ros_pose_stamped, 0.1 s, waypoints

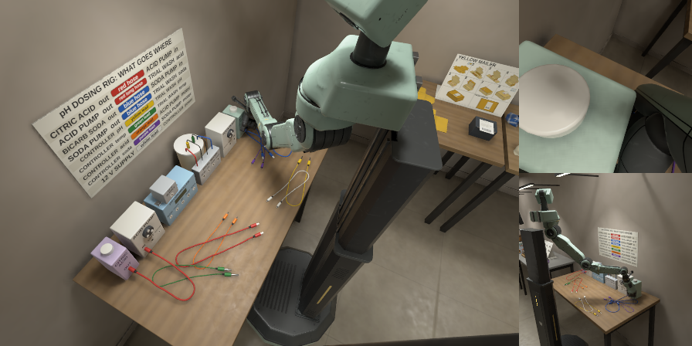R 464 -551 904, 29 36 -89, -23 -87 -43, 0, tips 19 43 128, 24 68 132, 8 53 76, -14 52 68. Base. Camera 97 542 1976, 15 -61 -78, -96 -27 3
pose: {position: {x: 0.4642, y: -0.5510, z: 0.9038}, orientation: {x: -0.960, y: 0.143, z: -0.121, w: 0.206}}
gripper: {position: 0.0000}
thumb: {thumb_x: 0.0190, thumb_y: 0.0428, thumb_z: 0.1283}
index: {index_x: 0.0243, index_y: 0.0683, index_z: 0.1318}
middle: {middle_x: 0.0084, middle_y: 0.0535, middle_z: 0.0761}
ring: {ring_x: -0.0136, ring_y: 0.0520, ring_z: 0.0678}
base: {forward: 0.0000, left: 0.0000, turn_left: 0.000}

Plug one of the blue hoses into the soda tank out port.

pose: {position: {x: 0.4796, y: -0.5532, z: 0.9071}, orientation: {x: -0.961, y: 0.140, z: -0.120, w: 0.206}}
thumb: {thumb_x: 0.0253, thumb_y: 0.0629, thumb_z: 0.1172}
index: {index_x: 0.0291, index_y: 0.0460, index_z: 0.1169}
middle: {middle_x: 0.0084, middle_y: 0.0543, middle_z: 0.0764}
ring: {ring_x: -0.0136, ring_y: 0.0518, ring_z: 0.0683}
base: {forward: 0.0006, left: 0.0000, turn_left: 0.000}
